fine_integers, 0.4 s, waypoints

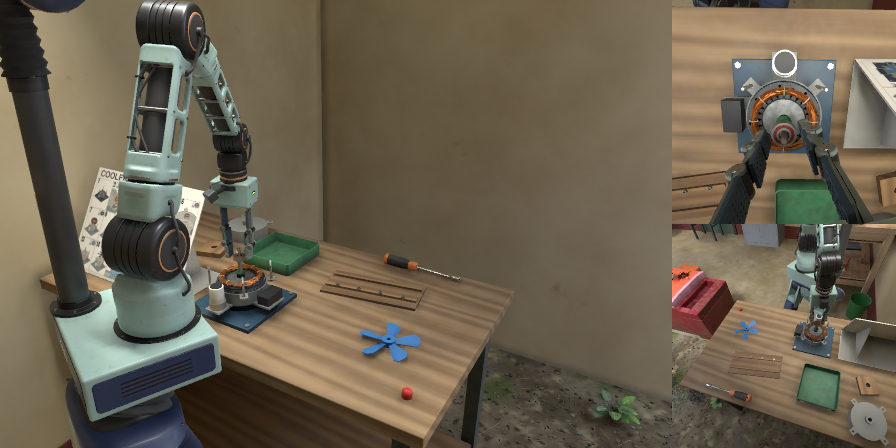R 312 270 156, 0 1 -100, -64 77 1, 40. Base. Camera -184 -870 742, 52 76 -39, 82 -57 0
31176,27023,15582,10736,-29509,-117,3974,0,0,0

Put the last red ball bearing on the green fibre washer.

31184,27028,16315,10753,-29556,58,3971,-8,3,0
